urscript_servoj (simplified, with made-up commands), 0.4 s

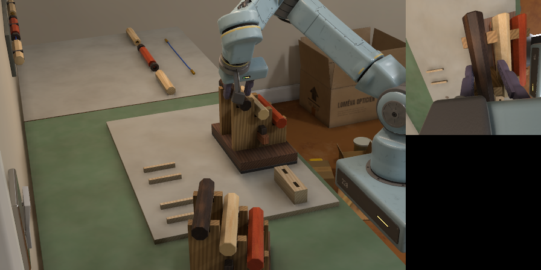R joints 61 57 102 113 -123 138 91, 468 -109 169, 0 -43 -90, -100 -1 1, 40. Torso joints 441. Camera 906 1202 751, -24 -86 -45, -96 29 -4
servoj([1.0583, 1.0025, 1.7826, 1.9804, -2.1393, 2.4045, 1.5815])
rq_move(113)
set_torso([0.441])

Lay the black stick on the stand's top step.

servoj([1.0338, 0.9278, 1.7857, 1.9030, -2.0921, 2.4178, 1.5276])
rq_move(0)
